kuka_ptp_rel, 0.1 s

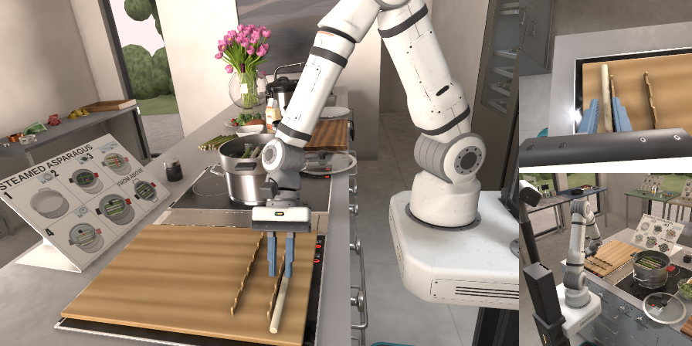R joints -25 20 130 69 34 55, 411 293 996, -1 57 -82, 100 0 -1, 20. Torso joints 549. Base. Camera 286 784 1419, 26 -88 -39, -97 -23 -11

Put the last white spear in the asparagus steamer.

PTP_REL {A1 -0.25, A2 1.05, A3 -0.05, A4 1.65, A5 -0.40, A6 -1.70}
